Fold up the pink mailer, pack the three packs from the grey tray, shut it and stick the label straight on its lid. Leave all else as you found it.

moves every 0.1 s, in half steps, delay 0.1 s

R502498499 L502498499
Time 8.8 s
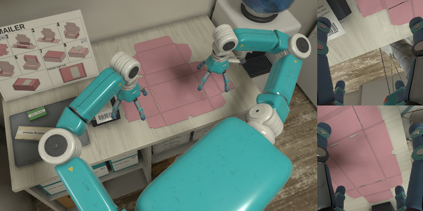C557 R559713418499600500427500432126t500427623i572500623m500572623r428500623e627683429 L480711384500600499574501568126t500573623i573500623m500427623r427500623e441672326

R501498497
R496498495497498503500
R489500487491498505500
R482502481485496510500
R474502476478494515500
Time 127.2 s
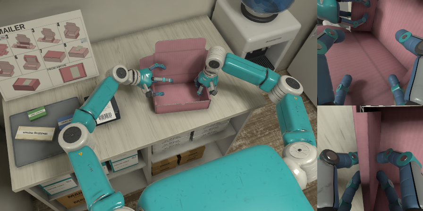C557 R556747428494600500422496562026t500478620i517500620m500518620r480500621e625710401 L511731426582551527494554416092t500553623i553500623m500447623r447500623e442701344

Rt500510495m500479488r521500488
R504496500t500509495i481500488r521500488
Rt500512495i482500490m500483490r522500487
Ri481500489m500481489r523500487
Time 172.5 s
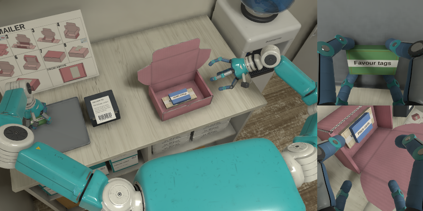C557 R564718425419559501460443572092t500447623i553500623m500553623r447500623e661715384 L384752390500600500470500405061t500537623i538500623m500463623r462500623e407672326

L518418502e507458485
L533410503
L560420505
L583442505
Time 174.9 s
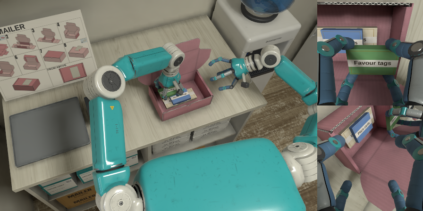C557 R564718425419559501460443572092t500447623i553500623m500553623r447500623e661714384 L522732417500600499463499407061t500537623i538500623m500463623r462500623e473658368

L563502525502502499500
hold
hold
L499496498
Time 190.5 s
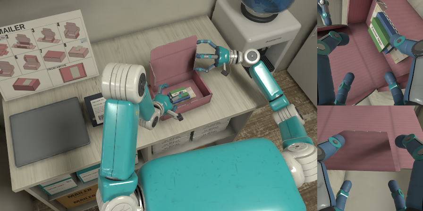C557 R551714447400502506502429571092t500447623i553500623m500553623r447500623e640737385 L518732407543551574543561433079t500545623i548500623m500452624r457500623e484634353

R588494484e555502471 Lr493500500
R565458467496502489500 Li502500500m500498500r493500500
R524412438488508473500 Lr493500500
R478394425485514465500 Lr493500500
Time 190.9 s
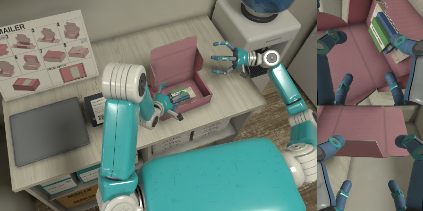C557 R564705439401512508498432574092t500447623i553500623m500553623r447500623e655730381 L518732407543551575542561433083t500546623i550500623m500450624r455500623e484634352

R445406433485516465500 Li501500500m500499500
R413424451484516468500 Lt500506500
R387440466482516468500 Li501500500
R379462484482516475500
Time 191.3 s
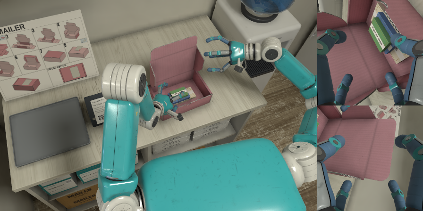C557 R547689428409538517491443582092t500447623i553500623m500553623r447500623e653704393 L518732407543551575542562434084t500546623i551500623m500449624r455500624e484634353

R384482503482518485500
R390496515480518493500 Lt500506500
R393502521479518495500
R425502515483514496500
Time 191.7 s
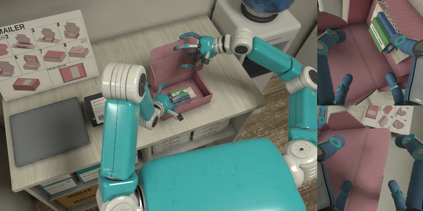C557 R522688431415549522498456590092t500447623i553500623m500553623r447500623e630695403 L518732407543551575543562434084t500546623i551500623m500449624r455500624e484634352

R470500505
hold
hold
R499516498506494504500 L500506496
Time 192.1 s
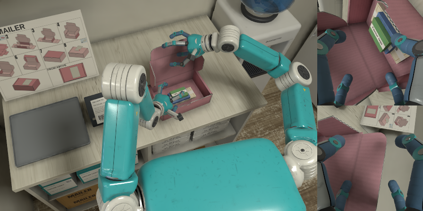C557 R518688431417550522500459591092t500447623i553500623m500553623r447500623e626694404 L518732407543551575542562434084t500546623i551500623m500449624r454500624e484634352

R499532498511490507500 L500508496
R499540498513490506500
R499538498515490505500
R503528497524486502500
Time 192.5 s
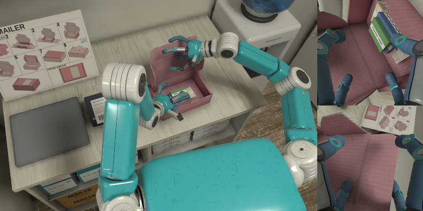C557 R518696431413545521495451587092t500447623i553500623m500553623r447500623e629702403 L518732407543551575543562434084t500546623i551500623m500449624r455500624e484634353

R509518496533484498500
R514512497535484497500
R515512499538484499500m500499500e527504492
R513512501538484499500m500498500e522508492
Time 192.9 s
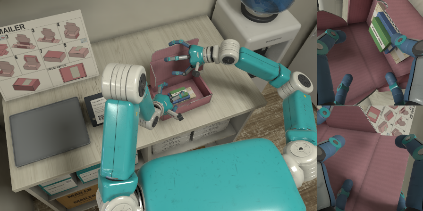C557 R520700430411540521485430570095t500447623i553500623m500555623r451500624e633704401 L518732407543551575543562434084t500546623i551500623m500449624r455500624e484634353

R513512501538484499500m500497500r495500499e518518491
R510516498537488507500m500496500r492500499e525530486
R506522498535490519500m500494501r489500499
R501532497533492526500m500493501r487500500
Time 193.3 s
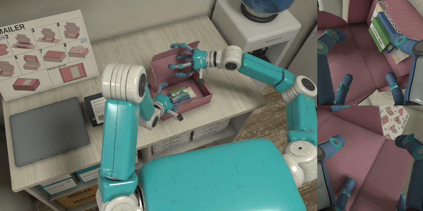C557 R522703430407529522484413547097t500447623i553500623m500557622r454500623e638710399 L518732407542551575542562434084t500546623i551500623m500449624r455500624e484634353

R499540496530496527500m500492501r486500500
R498546494522498526500m500491501r486500499
R499550496517498522500m500490501r489500499
R499552496506498515500r492500499
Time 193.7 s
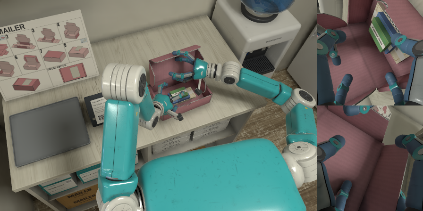C557 R522710429403507523500404528096t500447623i553500623m500556622r445500623e641723393 L518732407543551575542562434084t500546623i551500623m500449624r455500624e484634353

R499550496495500508500m500490501
R499534498m500488501r495500499
R500510500495500498500r497500500
R507472502502498482500m500487501r498500500
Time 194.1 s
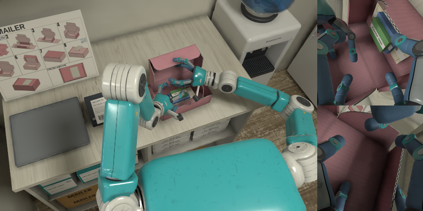C557 R522716428403504523503405530095t500447623i553500623m500556623r443500623e641727391 L518732407543551575542562434084t500546623i551500623m500449624r455500624e484634353

R515438501507498467500r499500500
R519422489493498460500m500490501r501500500
R522424473476498458500m500494500r504500500
R523428448462496467500m500501500r505500500
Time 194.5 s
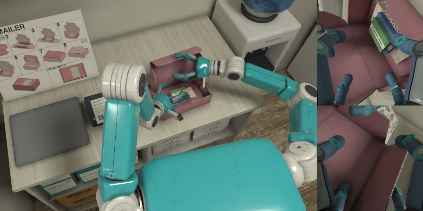C557 R526702425407532520476409534084t500447623i553500623m500544624r443500623e643707397 L518732407542551575542562434084t500546623i551500623m500449624r455500624e484634353

R525432429456496478500m500507500
R525436420453498483500m500508500
R523442425456498486500m500506499
R515464454473498491500
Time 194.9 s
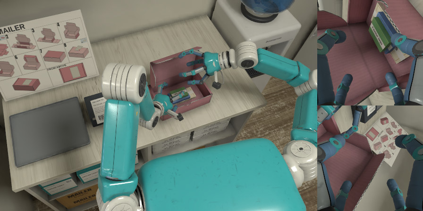C557 R532690409413549504464430561091t500447623i553500623m500551624r446500623e644694399 L518732407542551575542562434084t500546623i551500623m500449624r455500624e484634353

R504486483
Rm500501500
hold
hold
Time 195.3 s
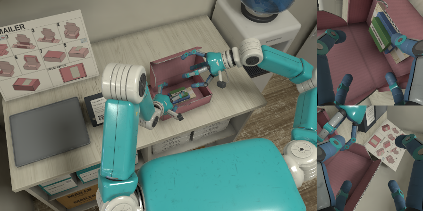C557 R532688406414550502462433564092t500447623i553500623m500553623r447500623e644692399 L518732407542551575542562434084t500546623i551500623m500449624r455500624e484634353

hold
R498498501
hold
R498498501
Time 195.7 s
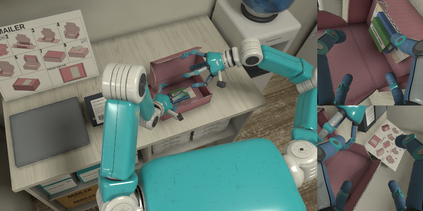C557 R532688407414550502462433564092t500447623i553500623m500553623r447500623e644692399 L518732407542551575542562434084t500546623i551500623m500449624r455500624e484634353

hold
hold
hold
Rt500505500i492500500m500495500r506500501 L513490500t500491499i482500498m500517498r511500498e514494493
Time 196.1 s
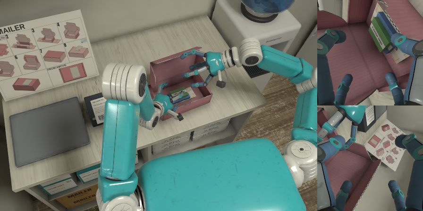C557 R532688407414550502462433564092t500447623i553500623m500553623r447500623e644692399 L518732407542551575542562434084t500546623i551500623m500449624r455500624e484634353

Ri490500500 L525472504t500482497i470500495m500530495r524500495e531480475
Ri496500500m500495500 L526454495t500473494i461500489m500539489r536500489e532466460
Ri496500500m500495500r505500500 L511448479500504500500t500504501i506500501m500495501r494500501e509460456
Rt500501500m500495500 L495464481499508503500e475472473
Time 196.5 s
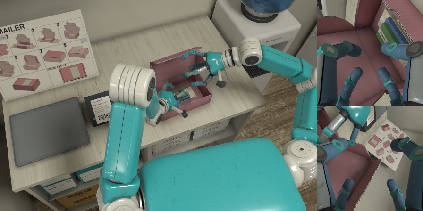C557 R532688407413550502462433564082t500452623i546500623m500548623r452500624e644692399 L522724406544552574542561433035t500527620i521500618m500479618r479500618e489627345

Rt500501500r504500500 Li522500505m500478505e472490493
Rt500503500m500497500r503500500
Ri496500500m500496500r503500500 L501498497
Rt500510499i485500498m500486498r514500498
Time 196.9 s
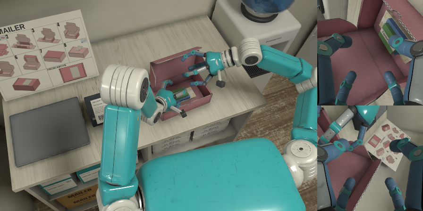C557 R532688407414550502462433564076t500455623i543500623m500543623r456500624e644693399 L521723405545553572539561431071t500543623i542500623m500458623r458500623e486626344

Rt500502500i497500500m500497500r503500500
Ri503500500m500503500r498500500
hold
Rt500499500i505500500
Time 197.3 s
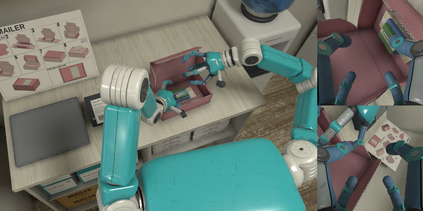C557 R532688407414550502462433564071t500457623i541500623m500541623r459500623e644692399 L521723405545553572540561431072t500543623i543500623m500457623r457500623e486626344

L497496497500502500500
L476494492495516504500e414500504
L450490487492534507500e337508499
L441490486492536507500e335518487
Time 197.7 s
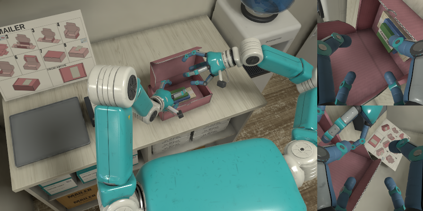C557 R532688407413550502462433564072t500457623i543500623m500543623r457500623e644692399 L516722404552556564529559425072t500543623i543500623m500457623r457500623e468626344

L453492488495528508500
L473492491496520506500
L478492491497518503500
L475494490495518504500
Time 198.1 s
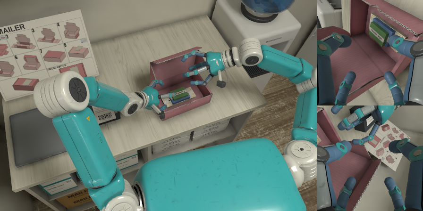C557 R532688407413550502462433564072t500457623i543500623m500543623r457500623e644692399 L509721401560561552512557419072t500543623i543500623m500457623r457500623e445632340

L473496491495518504500
L478494491497518503500
R494492500499498498500 L464492501498516507500e388618476
R477478507502492495500 L452494509497522514500e420606481
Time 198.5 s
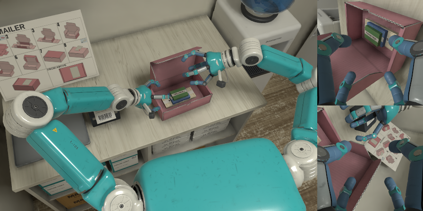C557 R532688407414551501462433564072t500457623i543500623m500543623r457500623e643692399 L502721400564565542499555416072t500543623i543500623m500457623r457500623e420652335

R464466511505486490500 L455494511496532517500e453584494
R457462516506484487500 L457496516494536519500e480558510
R448456522508482486500 L455502534495542527500e510534537
R442456528505482485500 L453506552496550536500e533518560
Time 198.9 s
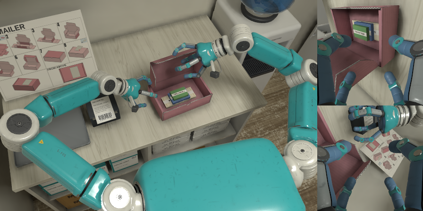C557 R522680411419558494449434555073t500457623i543500623m500543623r457500623e628685403 L492721404561576522469549418072t500543623i543500623m500457623r457500623e415666337

R443474543498488488500 L452506559495552538500e550510571
R446492556493496494500 L450508559496552540500e562506573
R450502561492502496500 L450508561497552542500e572506573
R452502561492502496500 L459512560498550539500e581508572
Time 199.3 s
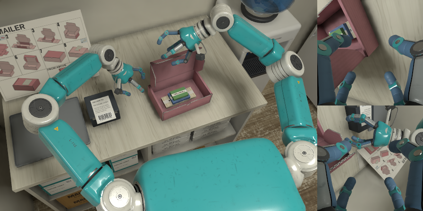C557 R510677422423563487442440555073t500457623i543500623m500543623r457500623e610680405 L480723417541591498428531438072t500543623i543500623m500457623r457500623e427668353

R460512553490502495500 L498534556498532524500e578522565
R470520545487502494500 L538560550500512511500e570538555
R479528540486500492500 L552580532e552546540
R484532532487500494500 L550582513e533542524
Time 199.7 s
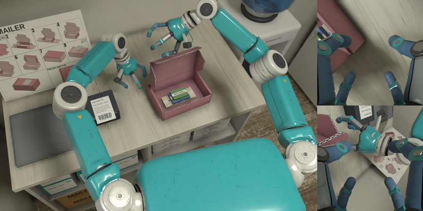C557 R503682433426565481439448560073t500457623i543500623m500543623r457500623e595678402 L485736427530595491416522450072t500543623i543500623m500457623r457500623e442675365

R490518514492502496500 L537564497
R499504503 L530540489
L518518491
R501498497500500500500
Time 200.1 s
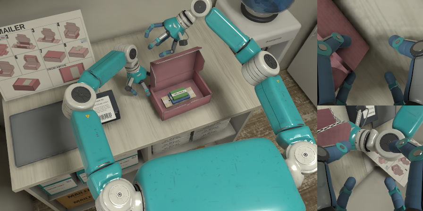C557 R502685434427565479438451562073t500457623i543500623m500543623r457500623e591678402 L491746426530595492416522449072t500543623i543500623m500457623r457500623e444680367

R500498500
hold
hold
hold
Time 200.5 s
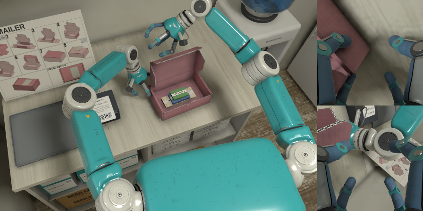C557 R502685435427565479438452562073t500457623i543500623m500543623r457500623e591678401 L491746426530595492417522449072t500543623i543500623m500457623r457500623e444680367

hold
R500496496 L499496498
L500496496
L500496496
hold
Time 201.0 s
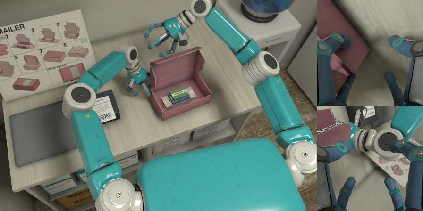C557 R502685434427565479438452562073t500457623i543500623m500543623r457500623e591678402 L491746426530595492417522449072t500543623i543500623m500457623r457500623e444680367

hold
R507508485
R512518470
R515522467
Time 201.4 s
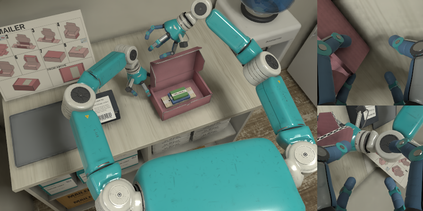C557 R503687432427565479438452562072t500457623i543500623m500543623r457500623e596681403 L491746426530595492417522449072t500543623i543500623m500457623r457500623e444680367

R514520465500498500500
R514518465
R516516464
R516516464
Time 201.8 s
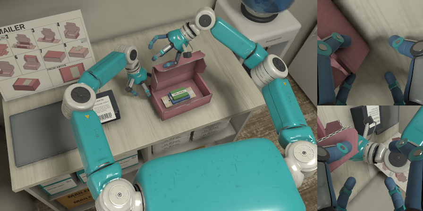C557 R506692424427565478438452562071t500459623i543500623m500543623r457500623e604686405 L491746426530595492417522449072t500543623i543500623m500457623r457500623e444680367

R514520465
R515522467503500501500t500497501
R514524469505500502500
R512526470511500507500t500496501
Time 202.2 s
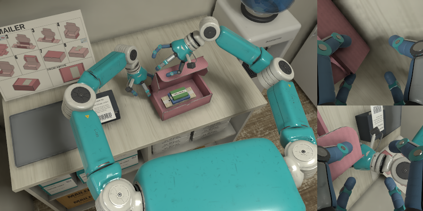C557 R509697418427565480439450561071t500459623i543500623m500543623r457500623e611691405 L491746426530595492417522449072t500543623i543500623m500457623r457500623e444680367

R513530472515498507500e540522498
R511532472513498506500e535520497
R511534477508500504500t500496500
R510536481498500501500
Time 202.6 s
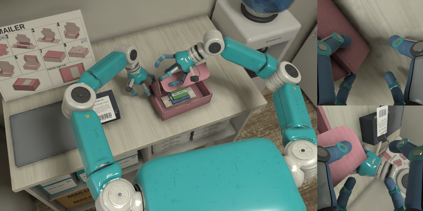C557 R512704412424563485441442556072t500457623i543500623m500543623r457500623e619696405 L491746426530595492417522449072t500543623i543500623m500457623r457500623e444680367

R508534486492500496500
R504524492494500496500
hold
hold
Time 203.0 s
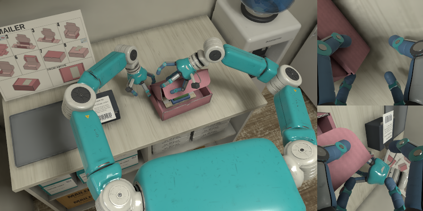C557 R513709410425564482440446559074t500455623i543500623m500543623r457500623e620699405 L491746426530595492417522449072t500543623i543500623m500457623r457500623e444680367

Rt500499500
R500500500503500501500
R504512492510500505500t500499500
R507524485518500508500t500501500
R508528482522500509500t500501500
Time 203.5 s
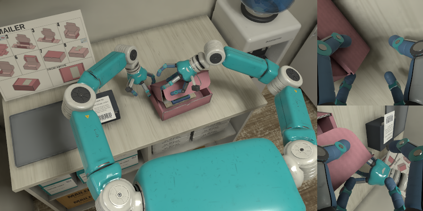C557 R514711408423563486441441555074t500455623i543500623m500543623r457500623e623701404 L491746426530595492417522449072t500543623i543500623m500457623r457500623e444680367

R508528482523500511500
R508532482524500512500t500501500
R507530485524500512500
R504518492515500507500t500502500r499500500
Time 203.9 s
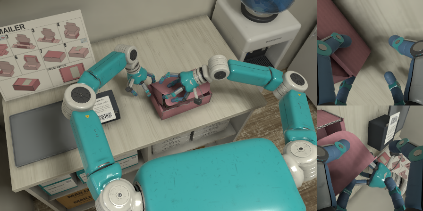C557 R515718404418558496447427544075t500455623i543500623m500543623r458500623e629706402 L491746426530595492417522449072t500543623i543500623m500457623r457500623e444680367

Rt500503500
hold
R499500503t500504500r498500500
R499500503502502499500
R498500507503502501500 Lm500499500
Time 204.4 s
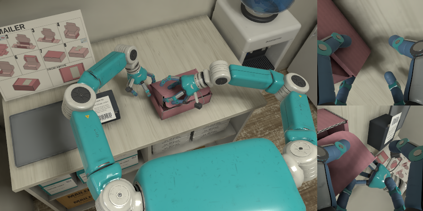C557 R516719404418557498447426542075t500455623i543500623m500543623r458500623e629707402 L491746426530595492417522449072t500543623i543500623m500457623r457500623e444680367

R495502510503502501500t500505500
R492502514503502501500
R492500514504502500500
Rt500504500
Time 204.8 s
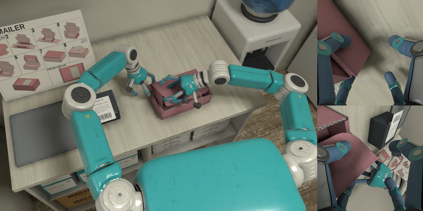C557 R515719406418557500448425541072t500457623i543500623m500543623r457500623e629707402 L491746426530595492417522449073t500543623i543500623m500457623r457500623e444680367

hold
R498498505
Rt500502500r500500501
hold
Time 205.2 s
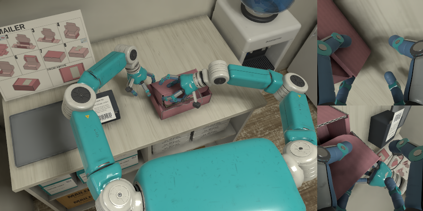C557 R515719406418557500448425541071t500459623i543500623m500543623r456500623e629707402 L491746426530595492417522449073t500543623i543500623m500457623r457500623e444680367

R499500503t500501500
R499506498508502505500r501500500
R502514493514502508500
R503516490515502507500t500500499r501500499e515514494
R503516490515500507500t500500499
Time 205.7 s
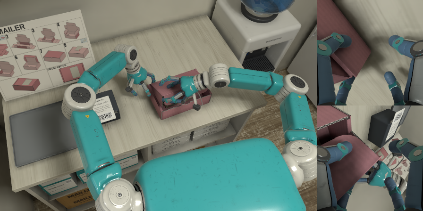C557 R515721405416554504451421537071t500458623i543500623m500543623r457500624e631709401 L491746426530595492417522449073t500543623i543500623m500457623r457500623e444680367

R505514490515500507500t500499500 Lm500500499
R504512488510500505500t500500501
R499508485495500498500 Lm500501500
R494504485479500491500r502500500
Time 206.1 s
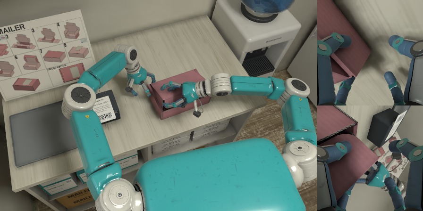C557 R516724402414551508454417531073t500456623i543500623m500543623r455500623e632712400 L491746426530595492417522449072t500543623i543500623m500457622r457500623e444680367

R494504489469500486500r503500500
R496506495467500485500
R497506499467500487500t500499500r503500500
R498508501467500487500r503500500
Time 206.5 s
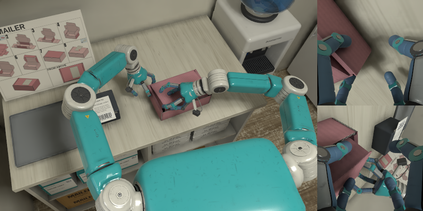C557 R515726401420560496446430547072t500458623i543500623m500543623r456500623e628709402 L491746426530595492417522449072t500543623i543500623m500457623r457500623e444680367

R498518501469500486500
R500524500472500487500
R499516498482500492500
R499504498r499500501 Lm500499500
